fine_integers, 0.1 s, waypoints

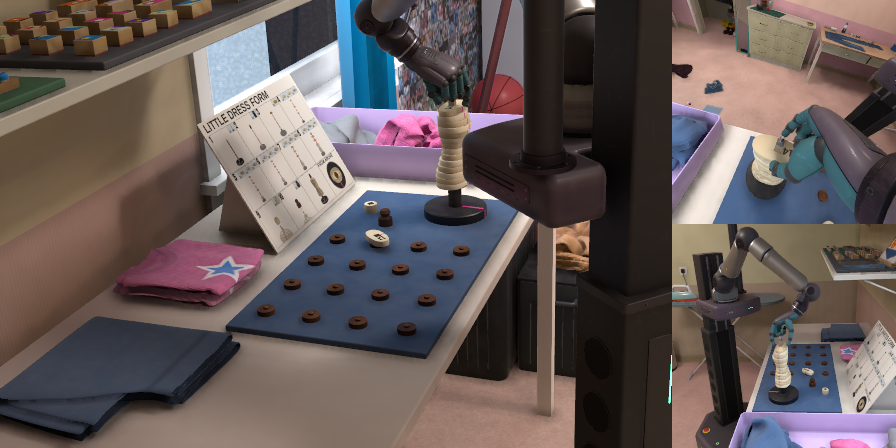R 575 -47 262, 25 -32 -91, -78 -62 0, 28, tips 15 17 124, 15 76 125, 7 44 68, -10 41 61, -22 40 55. Base. Camera -1131 863 783, 87 -33 -37, -38 -92 -7
57461,-4716,26199,26212,-12602,5508,2795,1476,1695,12425,1501,7578,12549,673,4403,6792,-991,4086,6099,-2170,3995,5495,0,0,0

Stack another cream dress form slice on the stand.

55034,-1547,27138,27049,-11160,5677,3762,1479,1003,12429,1500,8280,12550,673,4403,7192,-991,4086,6299,-2170,3995,5595,-83,-26,0
